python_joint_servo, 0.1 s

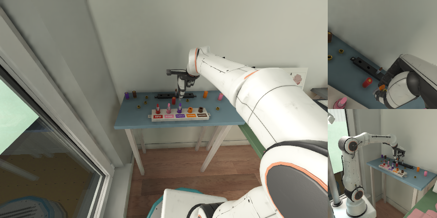R joints -13 -4 103 -14 48 -9, 613 144 109, 5 2 -100, 98 18 5, 1, tips 21 49 176, 23 79 178, 9 64 89, -15 60 80, -31 59 73. Torso joints 292. Base. Camera 24 168 515, 73 10 -67, 13 -99 0
arm.servo_j([-0.221, -0.077, 1.805, -0.242, 0.833, -0.160])
arm.gripper.move(0.001)
arm.move_thumb(0.021, 0.049, 0.176)
arm.move_index(0.023, 0.079, 0.178)
arm.move_middle(0.009, 0.064, 0.089)
arm.move_ring(-0.015, 0.060, 0.080)
arm.move_little(-0.031, 0.059, 0.073)
torso.move(0.292)
base.move(0.000, 0.000, 0.000)

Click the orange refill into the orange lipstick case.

arm.servo_j([-0.138, -0.170, 1.900, -0.173, 0.847, -0.286])
arm.gripper.move(0.000)
arm.move_thumb(0.023, 0.061, 0.173)
arm.move_index(0.025, 0.066, 0.174)
arm.move_little(-0.030, 0.059, 0.073)
